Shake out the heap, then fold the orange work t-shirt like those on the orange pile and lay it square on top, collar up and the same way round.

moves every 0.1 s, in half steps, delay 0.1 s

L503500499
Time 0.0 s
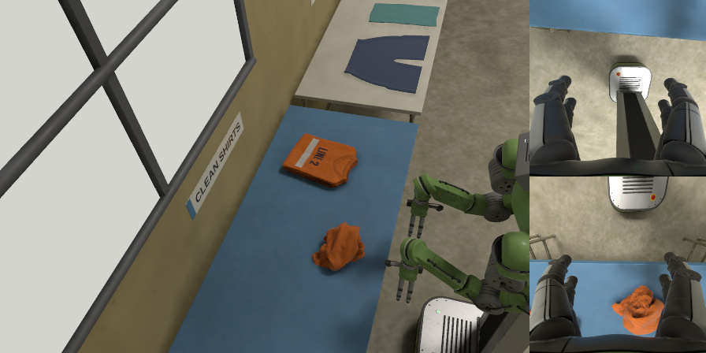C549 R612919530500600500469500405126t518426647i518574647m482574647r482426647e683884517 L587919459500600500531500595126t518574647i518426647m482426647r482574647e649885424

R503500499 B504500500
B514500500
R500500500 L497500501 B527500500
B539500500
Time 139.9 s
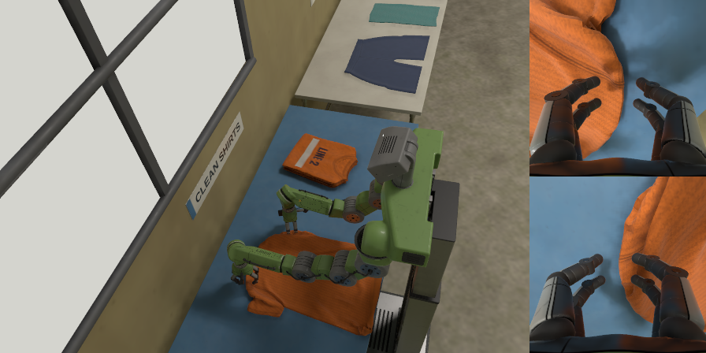C549 R472958560500600500506500400040t518472646i518528646m482528646r482472646e547909544 L418958492500600500400500502050t518533646i518467647m482467646r482533647e490886465

R503520499 L504520500
R503520499 L503520499
R503520499 L503520499
R502516501 L503516499
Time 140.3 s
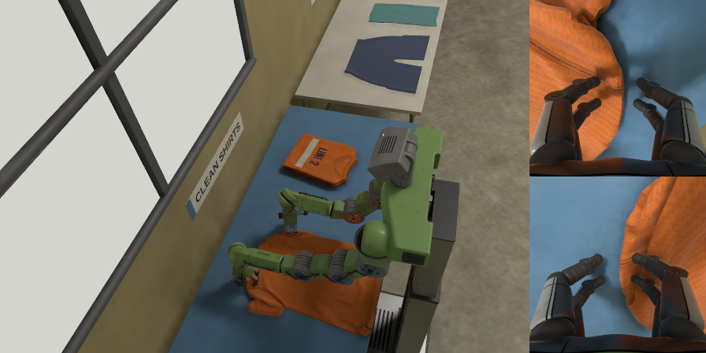C549 R472963560500600500506500400040t518472646i518528646m482528646r482472646e547910544 L418963493500600500400500502050t518533646i518467647m482467646r482533647e489886465

R502508501
L503502499
Rm500500501 Lm500500501
Ri500500501
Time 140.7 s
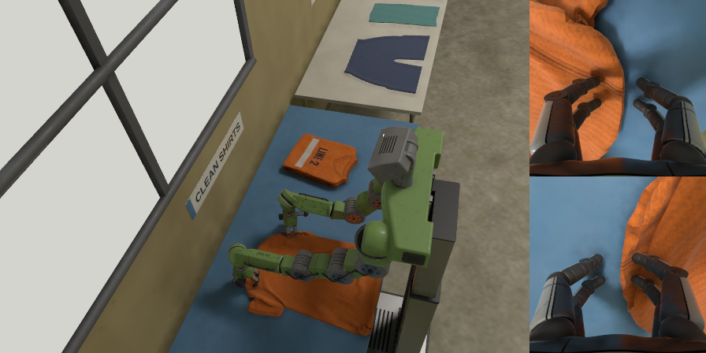C549 R472965561500600500506500400040t518472646i518528646m482528646r482472646e547910544 L418965493500600500400500502050t518533646i518467647m482467646r482533647e489886466

Rt500502500i500498500m500497500r500503500 Lt500497500i500503500m500503501r500497500
Rt500505500i500493499m500493499r500507499 Lt500495500i500508499m500507499r500492499
R503502499t500500501i500499500m500499500r500500501 Lt500499500i500501500m500501500r500499500
Rt500503499i500495499m500495499r500504499 Lt500496499i500506499m500506499r500494499
Rt500501500i500501501m500500501r500500501 Lt500499500i500500501m500500501r500499500
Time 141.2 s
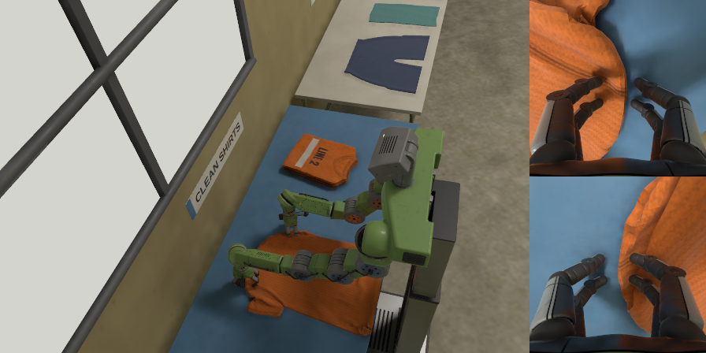C549 R472965560500600500505500400034t518474647i518524646m482524646r482475646e548910544 L418965493500600500400500502043t518530646i518471646m482470646r482529646e489886466

Ri500499500m500499500r500502499 Li500502500m500502500r500498500
Rt500507498i500490497m500490497r500511497 Lt500491498i500514497m500514497r500486497
Rt500501500i500499500m500499500r500501500 Lt500498500i500502500m500503500r500499500
Rt500506498i500491498m500491498r500509498 Lt500493499i500511498m500511498r500490498
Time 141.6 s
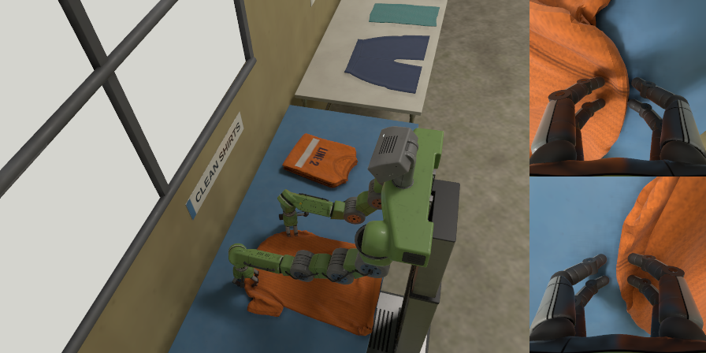C549 R472965560500600500505500400023t518480645i518519644m482519645r482482645e548910544 L418965493500600500400500502029t518523645i518479645m482478645r482520645e489886465

Rt500497501i500504502m500504502r500496502 L503498499t500502502i500497502m500497502r500503502
Rt500501500i500499500m500498500r500502500 Lt500499500i500502500m500502500r500498500
Rt500509498i500487496m500487496r500513496 Lt500491497i500513496m500513496r500487496
Rt500501501i500502501m500502501r500498501 Lt500484495i500521493m500521493r500479492
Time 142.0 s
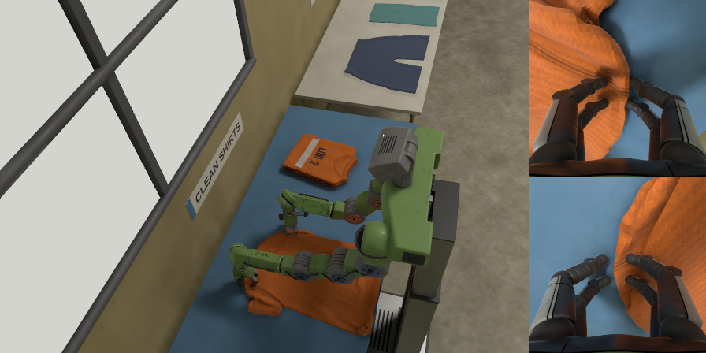C549 R472965560500600500505500400019t518481645i518517644m482516645r482484645e548910544 L418965493500600500400500502024t518522645i518481645m482481645r482518645e489886465

Rt500498502i500504502 Lt500489497i500515495m500515495r500485495
Rt500496502i500506503m500505503r500495503 Li500506499m500507499r500494499
Rt500503501i500499502m500499502r500503501 Lt500489496i500515494m500519492r500482492
Rt500505500r500504500 Lt500478488i500529481m500533479r500468479
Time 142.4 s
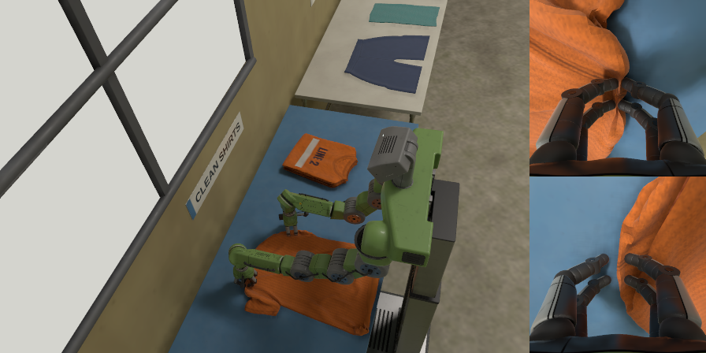C549 R472965561500600500505500400020t518481647i518517646m482517646r482483647e548910544 L418965493500600500400500502000t518511643i518495642m482491643r482508643e489887465

Rt500505500i500497501m500496501r500505500 Lt500474485i500533476m500537474r500464474
Rt500506500i500495500m500495500r500505500 Li500534475m500538473r500463473
Rt500505500i500495500m500495500r500505500 Lt500474485r500463474
Rt500505500i500495500m500495500r500505500
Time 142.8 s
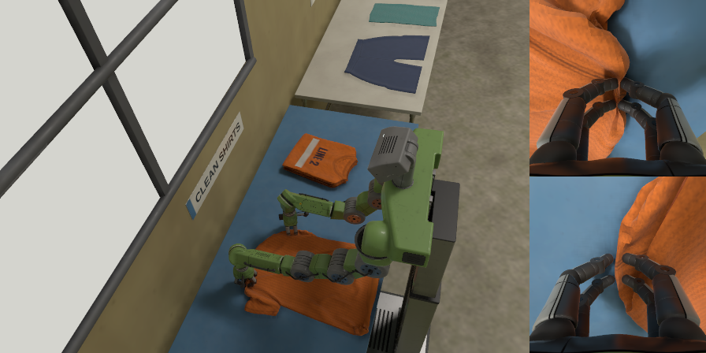C549 R472965560500600500506500400007t518489647i518512646m482512646r482489647e548910544 L418965492500600500400500502000t518509643i518494642m482491643r482507643e489886465

Rt500505500i500495500m500495500r500505500 Lt500474484
Rt500505500i500496500m500495500r500505500 Lr500463473
Rt500505500i500495500m500495500r500506500
Rt500506500i500495500m500494500r500507500
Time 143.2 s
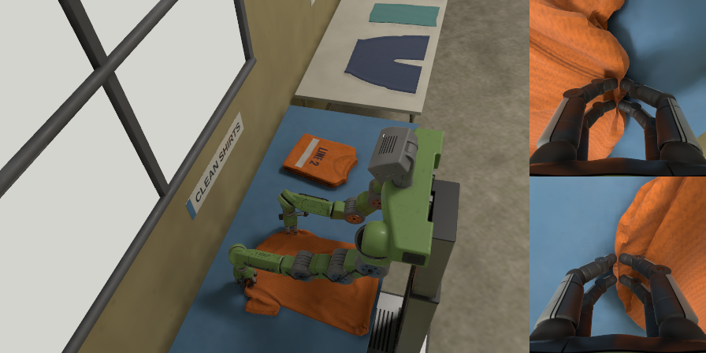C549 R472965560500600500506500400001t518492648i518510647m482509647r482492648e548910544 L418965492500600500400500502000t518509643i518494642m482491643r482507643e489886465

Rt500507499i500494499m500493499r500508499
Rt500507497i500493497m500493497r500508496
Rt500521488i500472485m500472484r500529483
Rt500532479i500457470m500457469r500543468
Rt500537473i500451460m500451460r500549458
Rt500537473
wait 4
L503498499
hold
hold
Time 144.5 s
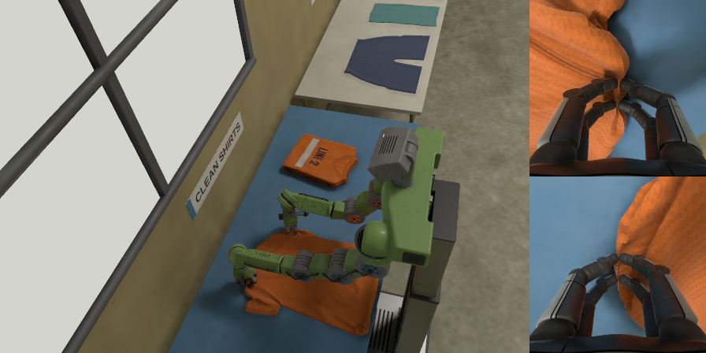C549 R472964560500600500506500400000t518494648i518510647m482508647r482493648e547910544 L418965492500600500400500502000t518509643i518494642m482491643r482507643e489887465

R501490503500498500500 L503488499
R498476504500494500500 L503480499
R494468504500492500500m500452460 L502476501
R494466504500492500500 L503478499
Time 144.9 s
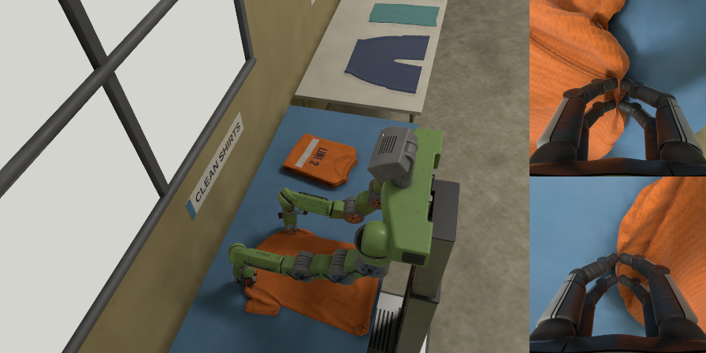C549 R471961561500600500509500400000t518494648i518510647m482508647r482493648e546909544 L418962492500600500400500502000t518509643i518494642m482491643r482507643e490887465

R496464505500492500500 L503476499
R497466503500492500500 L503476499
R496466505500492500500 L503476499
R496468505500492500500 L503480499
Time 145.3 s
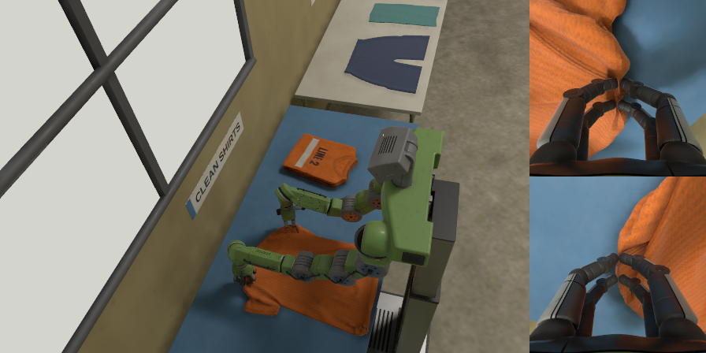C549 R470953562500600500515500401000t518494648i518510647m482508647r482493648e544907545 L418957492500600500400500502000t518509643i518494642m482491643r482507643e491887465

R497480501500494500500 L502486501
R500492500
hold
hold
hold
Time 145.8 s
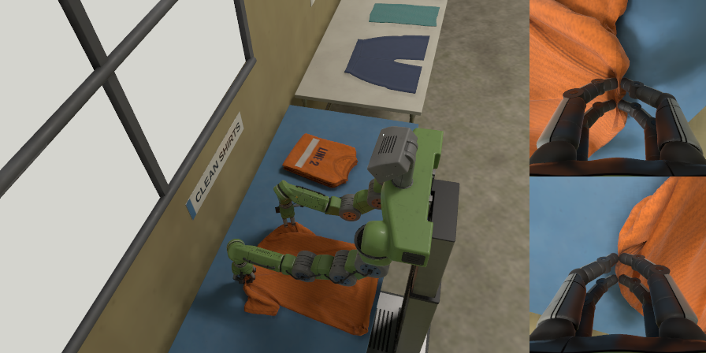C549 R469951562500600500517500402000t518494648i518510647m482508647r482493648e543906545 L418956493500600500400500502000t518509643i518494642m482491643r482507643e491886465

hold
R504498500
hold
R503498499
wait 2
R507502499500504500500t500536474i500451461m500452461r500549459
R512504498500510500500t500529481i500459472m500460472r500540471
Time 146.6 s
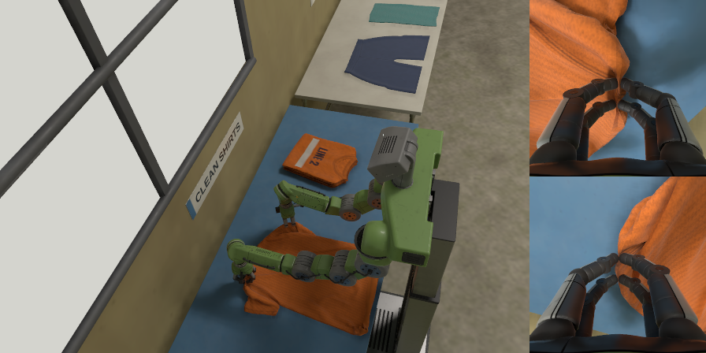C549 R470951562500600500517500401000t518494648i518510647m482508647r482493648e544906545 L418956493500600500400500502000t518509643i518494642m482491643r482507643e490886465

R514506497500512500500t500509493i500483491m500484491r500516490
R514506497500512500500t500500498i500495498m500497498r500502497 L503498499
R514506497500510500500t500493499i500504499m500505499r500494498
R514506497500510500500t500497500i500502500m500503500r500498499
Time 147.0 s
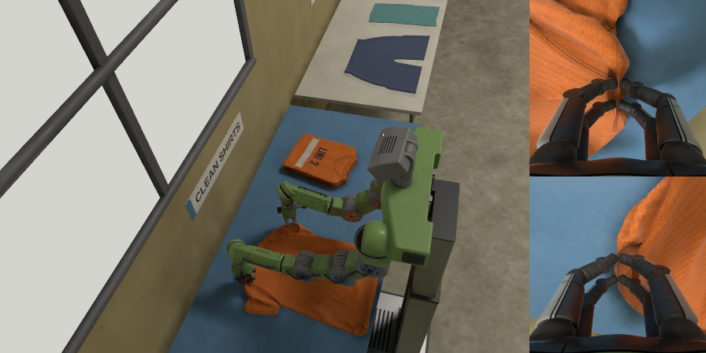C549 R472953562500600500509500400001t518492647i518508647m482508647r482491647e546908544 L418956493500600500400500502000t518509643i518494642m482491643r482507643e490886465

R513506499500512500500t500492499i500508500m500509500r500492499
R513506499500512500500t500497500i500504500m500504500r500497500
R514506497500510500500t500493500i500508500m500508500r500492500
R512508496500510500500t500490500i500511500m500511500r500489501
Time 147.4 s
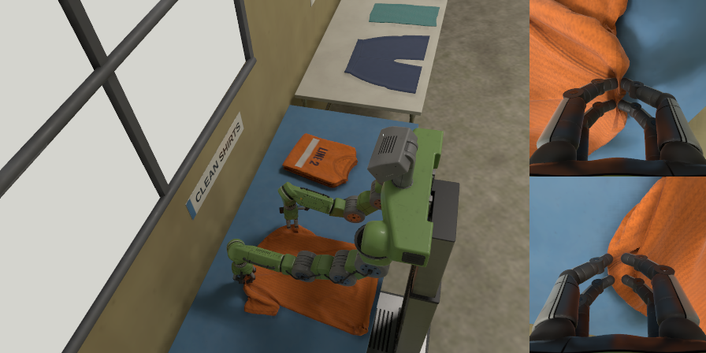C549 R475954562500600500500500400013t518485646i518514646m482514646r482486646e549909544 L418956493500600500400500502000t518509643i518494642m482491643r482507643e490886465

R510510498t500485500i500515500m500515500r500485500
R505514498r500488500
R503518497r500493500
R503518497
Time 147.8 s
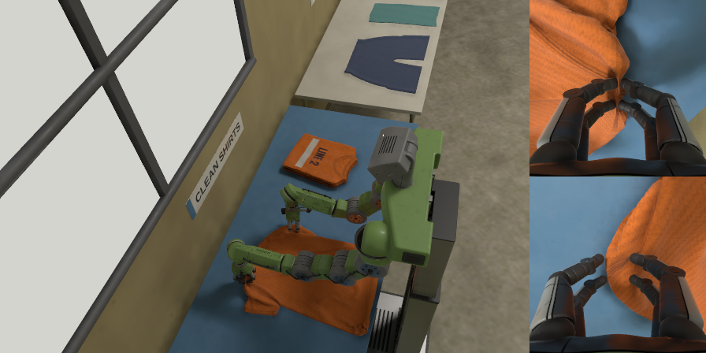C549 R476957561500600500497500400041t518471646i518528646m482528646r482472646e550910543 L418956493500600500400500502000t518509643i518494642m482491643r482507643e490886465

R503516497
R503516497
R503516497
R503518497
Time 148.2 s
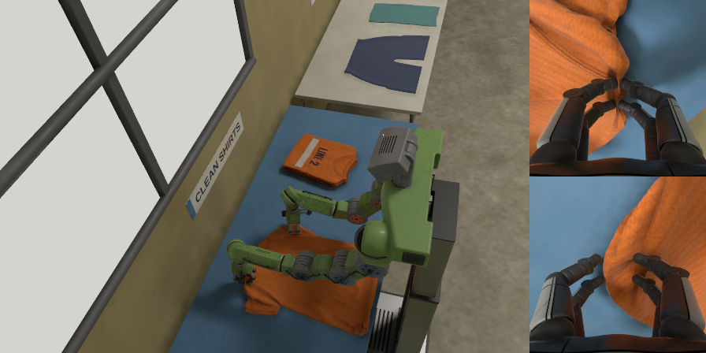C549 R477961561500600500497500400044t518470646i518530646m482530646r482471646e551911543 L418956493500600500400500502000t518509643i518494642m482491643r482507643e490886465

R503518497
R503516497
hold
hold
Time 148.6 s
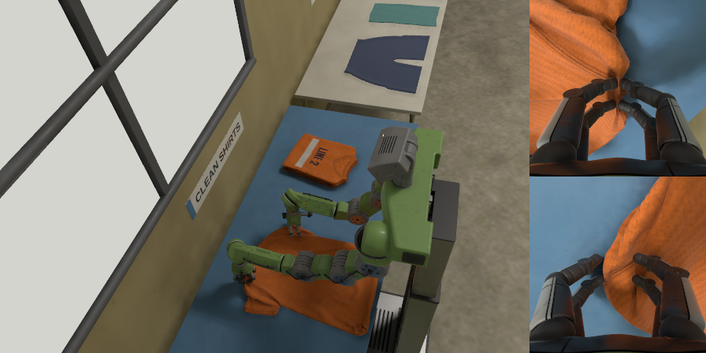C549 R477965560500600500497500400043t518470646i518529646m482529646r482471646e552911543 L418956493500600500400500502000t518509643i518494642m482491643r482507643e490886465

Ri500501501m500501501
hold
Ri500502501
hold
Ri500501501
Rt500501500i500499500m500499500r500501500
Rt500508498i500488497m500488497r500512497
Rt500502500i500498500m500498500r500502500
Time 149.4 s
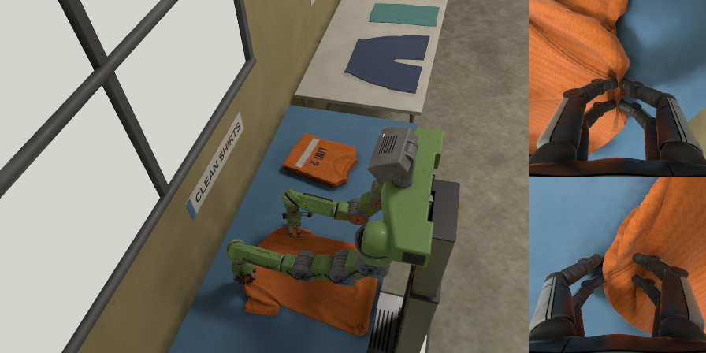C549 R477964560500600499497499400039t518472646i518527646m482527646r482473646e552912543 L418956493500600500400500502000t518509643i518494642m482491643r482507643e490886465

Rt500506499i500491498m500491498r500508498
Rt500510498i500486497m500487497r500513497
Rt500519494i500474490m500475491r500526491
Rt500522491i500469486m500470486r500530486
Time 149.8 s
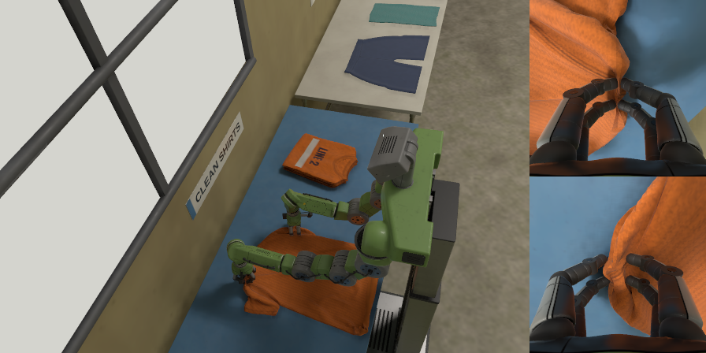C549 R477965560500600500497500400012t518484643i518512642m482512642r482488642e552912543 L418956493500600500400500502000t518509643i518494642m482491643r482507643e490886465

Rt500522490i500471484m500471485r500528485
Rt500512496i500485494m500482492r500518492
Rt500521490i500473484m500470483r500530483
Rt500524487i500469479m500466478r500534478
Rt500526485i500467477m500464476r500536476
Ri500466476m500464475r500536475
Rt500526484
Rm500463474r500537474
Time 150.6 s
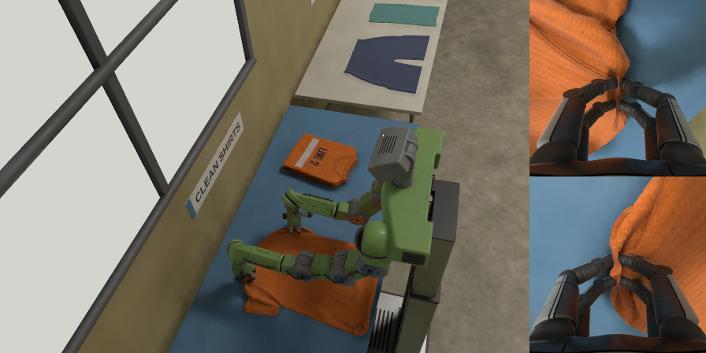C549 R477965560500600500497500400000t518490643i518505642m482508643r482492643e552912543 L418956493500600500400500502000t518509643i518494642m482491643r482507643e490886465

Rt500527484
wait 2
R499488502500496500500 L503490499
R496472505500490500500i500465474m500463473 L505482498501502503500
R495460507500488500500t500527483r500538473 L505476498502504505500
R496458505500486500500 L507474499502506505500
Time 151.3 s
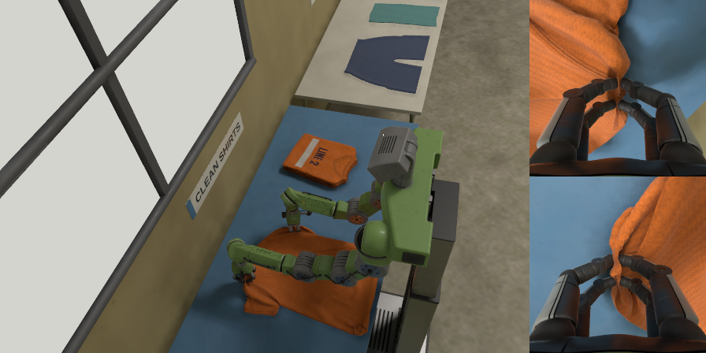C549 R476960561500600500503500400000t518490644i518505642m482508643r482492643e550910543 L418953492498600501400498503000t518509643i518494642m482491643r482507643e492888464

R496460505500486500500 L505474498500506504500
R495462507500486500500 L505476498500504504500
R494460508500486500500 L505476498502504505500
R493460506500486500500 L507476499502504505500
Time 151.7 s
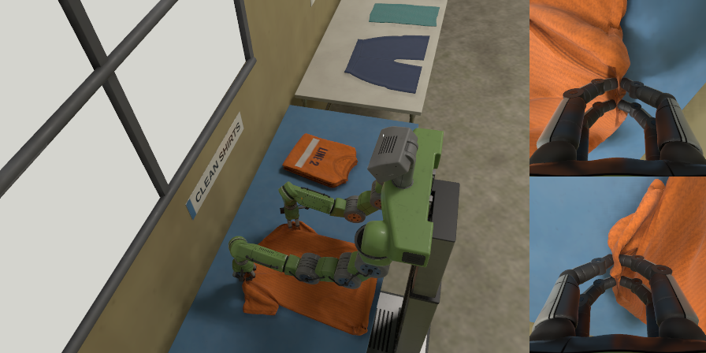C549 R475952563500600500513500401000t518490644i518505642m482508643r482492643e548908544 L419948492494600502400494507000t518509643i518494642m482491643r482507643e495889463

R488462508504480502500 L507472499500504504500
R480464511505472504500 L508470497500504504500
R478464512506468507500 L508470497500504504500
R478466512506466507500 L508468497500504504500
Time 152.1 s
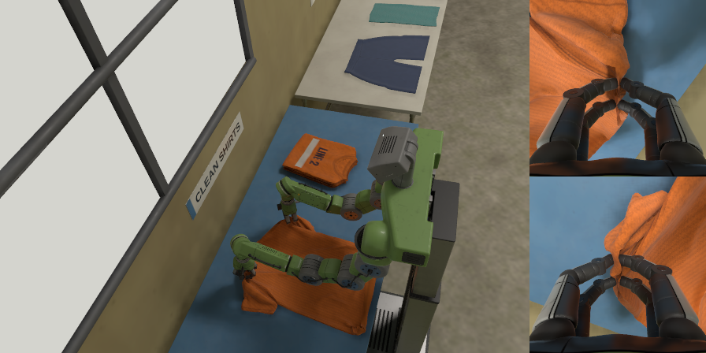C549 R470944565497600502532503405000t518490644i518505642m482508643r482492643e544905545 L420942492491600503401490510000t518509643i518494642m482491643r482507643e498890462

R476466512506466507500 L510468498502504505500
R475466513506468507500 L510468498502504505500
R475464513506468507500 L510470498500504504500
R477464514506466507500 L510470498500502504500
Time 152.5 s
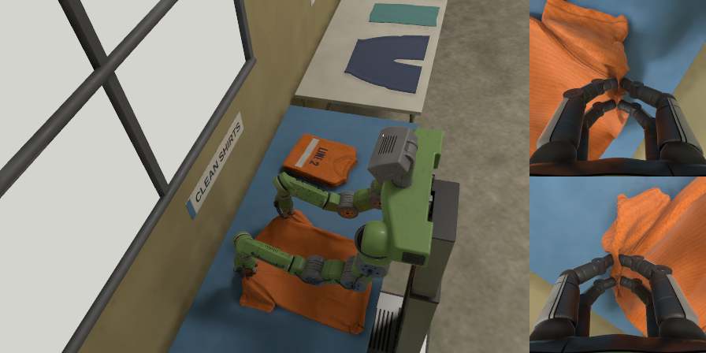C549 R465937568492600505554509416000t518490644i518505642m482508643r482492643e540901547 L422936491487599504402487513000t518509643i518494642m482491643r482507643e500890462

R477464514506466507500 L508468497502502505500
R478466512506468507500 L510470498502504505500
R478466512506468507500 L510470498500504504500
R478466512506466507500 L508470497500504504500
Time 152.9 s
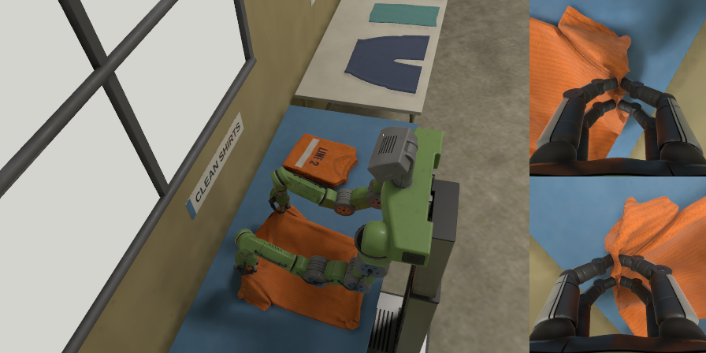C549 R459930571486599506572515432000t518490644i518505642m482508643r482492643e537898548 L423929491483598505403483515000t518509643i518494642m482491643r482507643e502890461

R477464514508466508500 L508468497500504504500
R477466514506468507500 L509470495500502504500
R485476509505478504500 L507478499500502504500
hold
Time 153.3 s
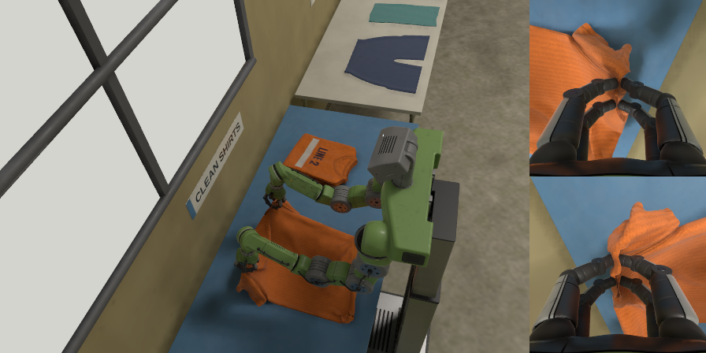C549 R454924574480598507584520450000t518490644i518505642m482508643r482492643e534895550 L424924491480598506404479517000t518509643i518494642m482491643r482507643e504890460

hold
hold
hold
hold
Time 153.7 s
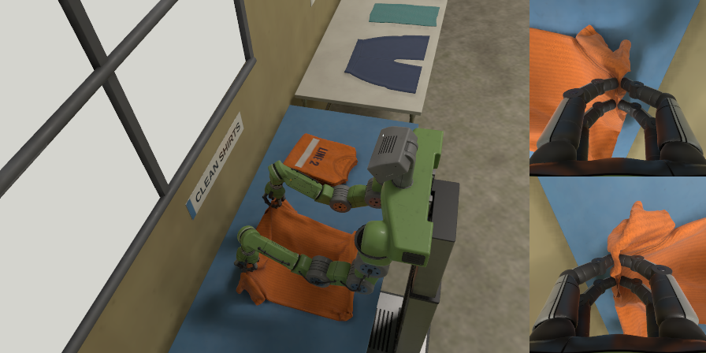C549 R454923574480598507585521451000t518490644i518505642m482508643r482492643e534895550 L424923491480598506404479517000t518509643i518494642m482491643r482507643e504890460

hold
hold
hold
hold
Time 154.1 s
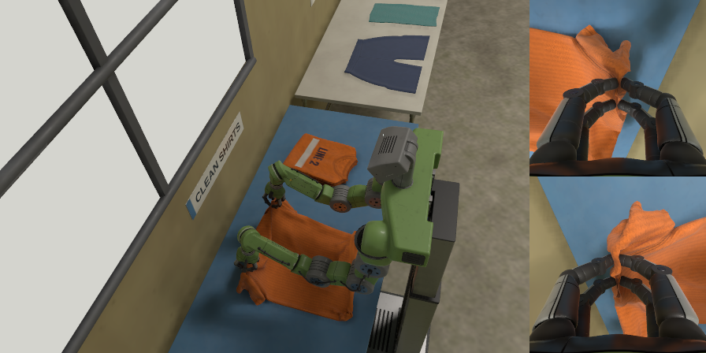C549 R454923574480598507585521451000t518490644i518505642m482508643r482492643e534895550 L424923491480598506404479517000t518509643i518494642m482491643r482507643e504890460

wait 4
R487502501502498505500 L489502495502500505500
R471508501504496510500 L473508491504500510500
R464510503504496512500 L467510491505500513500
R464510503505496513500 L467512491505500513500
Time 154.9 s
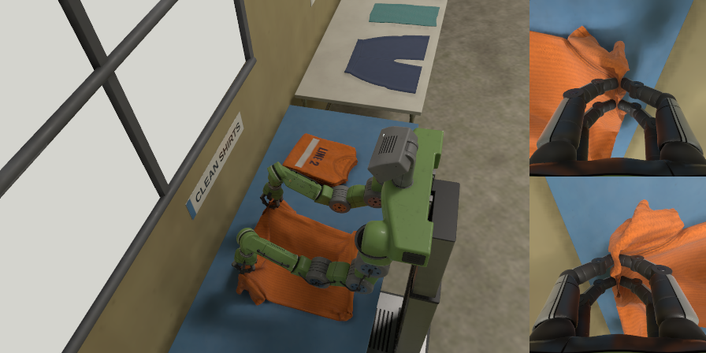C549 R448925574475596508584526453000t518490644i518505642m482508643r482492643e532896550 L419925490474596508405473516000t518509643i518494642m482491643r482507643e503891459

R466510503505496513500 L467510491504500512500
R466508503505496513500 L467510491503500514500
R466508503505498513500 L467508491505500515500r500462473
R469510502505498513500 L469510491505500513500
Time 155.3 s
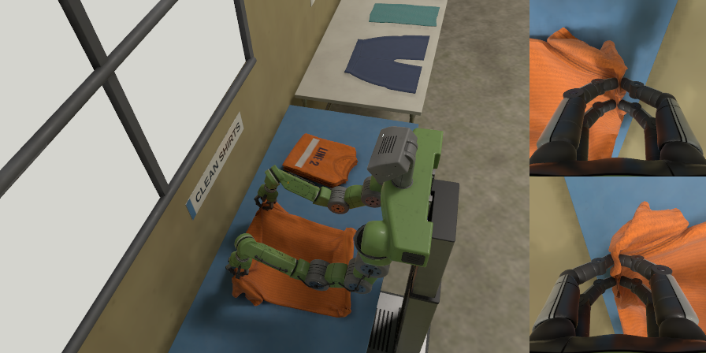C549 R440927575466593511583535456000t518490644i518505642m482508643r482492643e531897549 L411928488466593511408464515000t518509643i518494642m482491643r482507643e502893458

R467510501505496513500 L467510491505500513500
R466510503505496513500 L468510493504500512500m500539472r500462472
R470516505504498510500 L469514496502500512500i500535474
R474520506502498510500 L471520501502500510500
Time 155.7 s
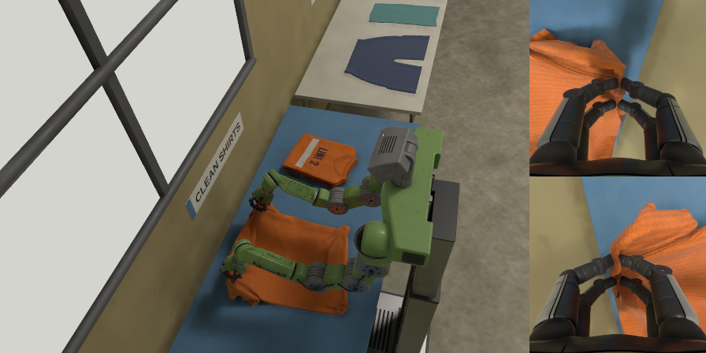C549 R432931576459590513580543459000t518490644i518505642m482508643r482492643e530897549 L403931487458590514411457514000t518509643i518494642m482491643r482507643e501895457

R474520506503498508500 L472520504501500507500
R475522507501500507500 L474520505502500505500
R474520506501500507500 L474520505501500507500
R474522506502500505500 L475522503501500507500
